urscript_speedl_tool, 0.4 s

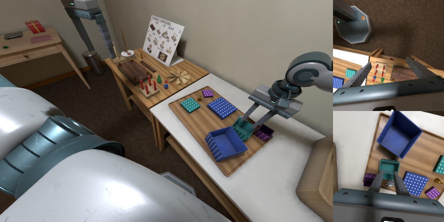R 368 421 264, 0 100 0, -66 0 75, 37. L -280 219 494, 0 100 0, -86 0 51, 128. Base. Camera 525, 0 79 61, 100 0 0

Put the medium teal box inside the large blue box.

speedl(in_tool([0.004, 0.001, 0.094, 0.00, 0.00, 0.00]), a=5) # right
rq_move(171) # right
speedl(in_tool([0.000, 0.000, 0.000, 0.00, 0.00, 0.00]), a=5) # left
rq_move(0) # left
set_base([0.000, 0.000, 0.000])
